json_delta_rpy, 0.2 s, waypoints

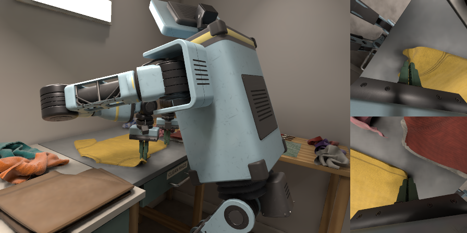R 334 -125 839, -2 0 -100, -76 -65 1, 3. L 263 125 850, 0 0 -100, 87 50 0, 4. Base. Camera -320 769 1192, 55 -81 -19, -82 -58 7

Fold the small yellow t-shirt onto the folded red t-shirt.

{"right": {"position": {"x": 1.5, "y": 0.2, "z": 5.0}, "rotation": {"roll": -0.4, "pitch": 0.3, "yaw": -5.0}}, "left": {"position": {"x": 4.2, "y": 0.4, "z": 12.0}, "rotation": {"roll": 0.0, "pitch": 0.0, "yaw": -0.6}, "grip": 0.03}, "base": {"forward": -0.3, "left": 0.2, "turn_left": 0.0}}
